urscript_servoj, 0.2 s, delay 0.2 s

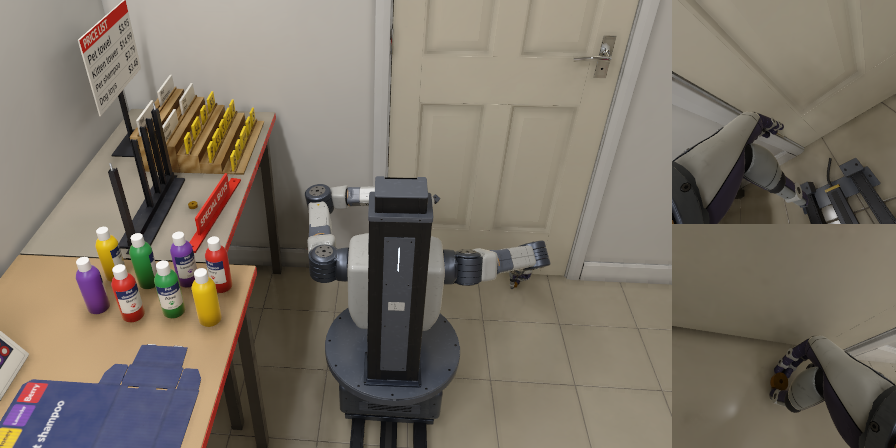R joints 63 53 -114 58 39 -23 90, 581 -535 16, 1 0 -100, 84 -54 0, 22, tips 15 24 125, 24 60 127, 6 62 126, -10 41 66, -21 39 59. L joints 91 11 -82 108 56 -100 91, 494 -61 401, 0 0 -100, -100 0 0, 96, tips 15 12 123, 21 -106 124, 4 -106 125, -13 -107 122, -28 -104 102. Torso joints 46. Base. Camera -1417 55 1855, 79 7 -61, 7 -100 -2
servoj([1.1013, 0.9269, -1.9859, 1.0112, 0.6869, -0.4086, 1.5738]) # right
rq_move(196) # right
set_thumb([0.015, 0.024, 0.125]) # right
set_index([0.024, 0.060, 0.127]) # right
set_middle([0.006, 0.062, 0.126]) # right
set_ring([-0.010, 0.041, 0.066]) # right
set_little([-0.021, 0.039, 0.059]) # right
servoj([1.5799, 0.1945, -1.4309, 1.8788, 0.9706, -1.7478, 1.5856]) # left
rq_move(0) # left
set_thumb([0.015, 0.012, 0.123]) # left
set_index([0.021, -0.106, 0.124]) # left
set_middle([0.004, -0.106, 0.125]) # left
set_ring([-0.013, -0.107, 0.122]) # left
set_little([-0.028, -0.104, 0.102]) # left
set_torso([0.046])
set_base([0.000, 0.000, 0.0000])

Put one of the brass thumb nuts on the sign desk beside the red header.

servoj([1.0972, 0.9245, -1.9848, 1.0077, 0.6829, -0.4074, 1.5773]) # right
rq_move(244) # right
set_thumb([0.017, 0.047, 0.119]) # right
set_index([0.022, 0.047, 0.122]) # right
set_middle([0.006, 0.053, 0.122]) # right
set_ring([-0.010, 0.041, 0.064]) # right
set_little([-0.021, 0.039, 0.057]) # right
set_base([0.000, 0.000, 0.0002])
